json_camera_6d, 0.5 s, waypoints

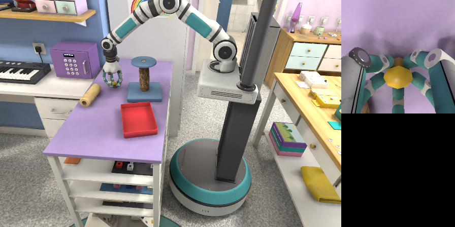R -348 -184 1373, -4 81 59, 45 54 -71, 33, tips 0 -24 145, 23 -7 145, 15 20 146, -15 20 146, -24 -8 146. Base. Camera 1505, 4 -81 -59
{"arm": {"position": [-0.348, -0.184, 1.373], "rotation": [0.891, -0.240, 0.386, 0.453, 0.538, -0.712], "gripper": 0.033, "thumb": [0.000, -0.024, 0.145], "index": [0.023, -0.007, 0.145], "middle": [0.015, 0.020, 0.146], "ring": [-0.015, 0.020, 0.146], "little": [-0.024, -0.008, 0.146]}, "base": [0.000, 0.000, 0.000]}

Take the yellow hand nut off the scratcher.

{"arm": {"position": [-0.349, -0.181, 1.376], "rotation": [0.890, -0.239, 0.388, 0.454, 0.539, -0.710], "gripper": 0.042, "thumb": [0.000, -0.031, 0.146], "index": [0.029, -0.009, 0.146], "middle": [0.019, 0.025, 0.146], "ring": [-0.018, 0.026, 0.146], "little": [-0.030, -0.010, 0.146]}, "base": [0.000, 0.000, 0.000]}
